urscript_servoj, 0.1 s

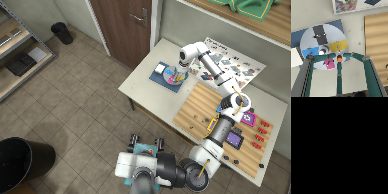R joints 100 35 -90 73 -88 95 14, 643 -163 89, -4 -3 -100, -92 -40 5, 30, tips 0 -21 199, 18 11 200, -19 11 199. Torso joints 260. Base. Camera 137 2 958, 35 6 -93, 16 -99 0
servoj([1.7492, 0.6057, -1.5769, 1.2658, -1.5411, 1.6605, 0.2521])
rq_move(212)
set_thumb([0.000, -0.021, 0.199])
set_index([0.018, 0.011, 0.200])
set_middle([-0.019, 0.011, 0.199])
set_torso([0.260])
set_base([0.000, 0.000, 0.0000])

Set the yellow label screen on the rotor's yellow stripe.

servoj([1.7839, 0.6059, -1.5641, 1.2618, -1.5241, 1.6998, 0.2494])
rq_move(178)
set_thumb([0.000, -0.035, 0.199])
set_index([0.030, 0.018, 0.200])
set_middle([-0.030, 0.018, 0.199])
set_base([0.000, 0.000, -0.0001])
